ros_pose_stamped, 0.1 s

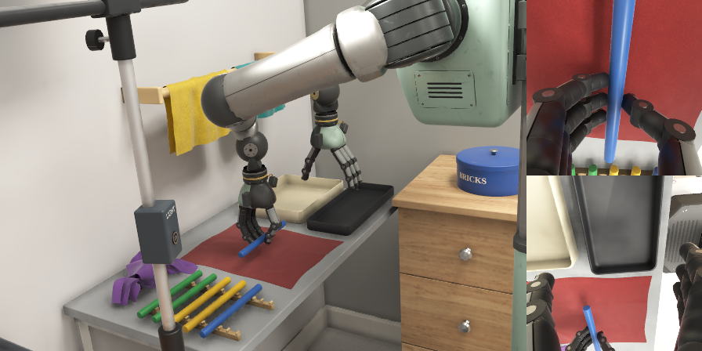R 463 -206 896, 1 0 -100, -100 0 -1, 126, tips 0 -75 145, 23 74 147, 0 74 147, -23 74 147. L 533 30 811, -1 0 -100, -100 -2 1, 11, tips 0 16 145, 23 -13 146, 0 -13 146, -23 -13 147. Base. Camera -245 1092 1393, 55 -78 -31, -83 -55 -9
right_pose: {position: {x: 0.4629, y: -0.2061, z: 0.8962}, orientation: {x: -0.708, y: 0.706, z: -0.001, w: 0.004}}
right_gripper: {position: 0.1261}
right_thumb: {thumb_x: 0.0000, thumb_y: -0.0753, thumb_z: 0.1451}
right_index: {index_x: 0.0230, index_y: 0.0737, index_z: 0.1467}
right_middle: {middle_x: 0.0000, middle_y: 0.0736, middle_z: 0.1467}
right_ring: {ring_x: -0.0230, ring_y: 0.0736, ring_z: 0.1467}
left_pose: {position: {x: 0.5328, y: 0.0300, z: 0.8114}, orientation: {x: 0.713, y: -0.701, z: -0.001, w: 0.004}}
left_gripper: {position: 0.0113}
left_thumb: {thumb_x: 0.0000, thumb_y: 0.0156, thumb_z: 0.1447}
left_index: {index_x: 0.0230, index_y: -0.0134, index_z: 0.1464}
left_middle: {middle_x: 0.0000, middle_y: -0.0134, middle_z: 0.1464}
left_ring: {ring_x: -0.0230, ring_y: -0.0134, ring_z: 0.1466}
base: {forward: 0.0000, left: 0.0000, turn_left: 0.000}

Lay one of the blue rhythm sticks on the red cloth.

right_pose: {position: {x: 0.4626, y: -0.2054, z: 0.8965}, orientation: {x: -0.708, y: 0.706, z: -0.001, w: 0.004}}
right_index: {index_x: 0.0230, index_y: 0.0736, index_z: 0.1468}
left_pose: {position: {x: 0.5379, y: 0.0170, z: 0.7955}, orientation: {x: 0.713, y: -0.701, z: 0.002, w: 0.003}}
left_gripper: {position: 0.0000}
left_thumb: {thumb_x: 0.0000, thumb_y: 0.0072, thumb_z: 0.1416}
left_index: {index_x: 0.0230, index_y: -0.0087, index_z: 0.1446}
left_middle: {middle_x: 0.0000, middle_y: -0.0087, middle_z: 0.1446}
left_ring: {ring_x: -0.0230, ring_y: -0.0086, ring_z: 0.1448}
base: {forward: -0.0001, left: 0.0000, turn_left: 0.000}
